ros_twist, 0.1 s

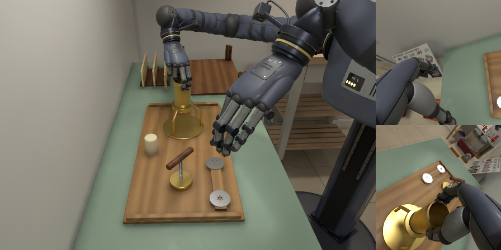R 479 -403 202, 0 0 -100, 20 98 0, 51, tips 15 13 125, 24 79 126, 6 79 126, -10 44 56, -22 42 51. L 609 56 341, 0 0 -100, -100 0 0, 96, tips 15 12 123, 21 -106 124, 4 -106 125, -13 -107 122, -28 -104 102. Base. Camera 881 333 622, -41 -71 -58, -86 51 -1

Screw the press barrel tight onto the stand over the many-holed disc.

right_twist: {linear: {x: 0.006, y: -0.001, z: -0.014}, angular: {x: 0.00, y: 0.00, z: 0.00}}
right_gripper: {position: 0.036}
right_thumb: {thumb_x: 0.000, thumb_y: 0.000, thumb_z: 0.000}
right_index: {index_x: 0.000, index_y: 0.000, index_z: 0.000}
right_middle: {middle_x: 0.000, middle_y: 0.000, middle_z: 0.000}
right_ring: {ring_x: 0.000, ring_y: 0.000, ring_z: 0.000}
right_little: {little_x: 0.000, little_y: 0.000, little_z: 0.000}
left_twist: {linear: {x: 0.000, y: 0.000, z: 0.000}, angular: {x: 0.00, y: 0.00, z: 0.00}}
left_gripper: {position: 0.096}
left_thumb: {thumb_x: 0.000, thumb_y: 0.000, thumb_z: 0.000}
left_index: {index_x: 0.000, index_y: 0.000, index_z: 0.000}
left_middle: {middle_x: 0.000, middle_y: 0.000, middle_z: 0.000}
left_ring: {ring_x: 0.000, ring_y: 0.000, ring_z: 0.000}
left_little: {little_x: 0.000, little_y: 0.000, little_z: 0.000}
cmd_vel: {linear: {x: 0.000, y: 0.000}, angular: {z: 0.00}}
